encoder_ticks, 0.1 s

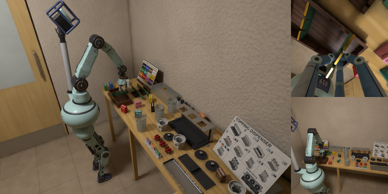R joints -4 24 124 4 33 86, 373 39 120, -9 3 -100, 9 -100 -4, 2, tips 0 -13 146, 6 4 145, -5 4 146. Torso joints 318. Base. Camera -200 -1641 1130, 38 76 -53, 88 -47 -5
1997,2320,3460,2089,2419,3027,2,0,-13,146,6,4,145,-5,4,146,318,0,0,2048

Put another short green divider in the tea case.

2001,2339,3472,2097,2398,3084,1,0,1,139,-9,-6,134,12,-7,133,318,0,0,2048
